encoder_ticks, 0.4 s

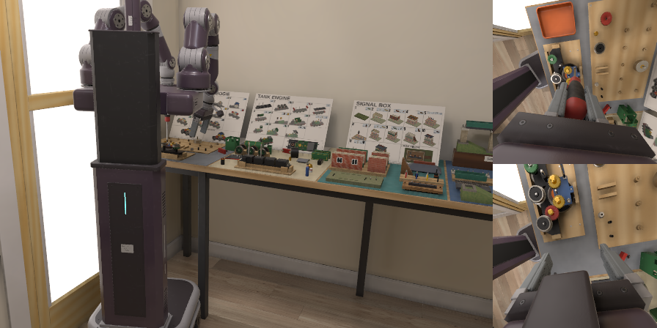R joints 4 20 60 92 78 18 -153, 367 -145 113, 9 29 -95, 96 -30 0, 94. L joints -26 28 32 88 0 32 -99, 420 13 200, -1 0 -100, 82 -58 -1, 30. Torso joints 830. Base. Camera -1618 -545 507, 96 8 -26, 9 -100 3
2094,2272,2732,3099,2933,2247,302,94,1752,2367,2414,3051,2049,2414,920,30,830,0,0,2048

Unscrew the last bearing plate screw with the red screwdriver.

2093,2274,2728,3100,2931,2247,305,94,1757,2370,2416,3049,2047,2407,1544,21,830,0,0,2048
